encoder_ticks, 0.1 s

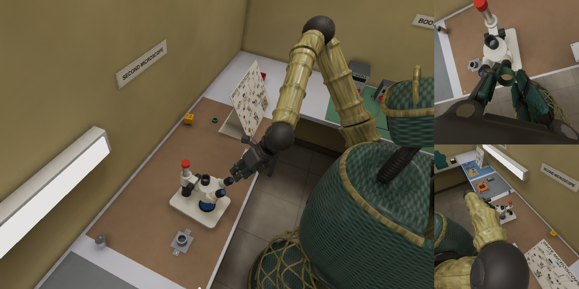R joints 134 18 81 131 -78 -69 -42, 454 129 277, 38 12 -92, -40 -87 -27, 32. Torso joints 545. Base. Camera 265 689 1020, 32 -61 -72, -84 -53 7
3569,2255,2974,3540,1163,1259,1575,32,545,0,0,2048

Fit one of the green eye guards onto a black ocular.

3566,2246,2975,3545,1153,1269,1574,27,545,0,0,2048
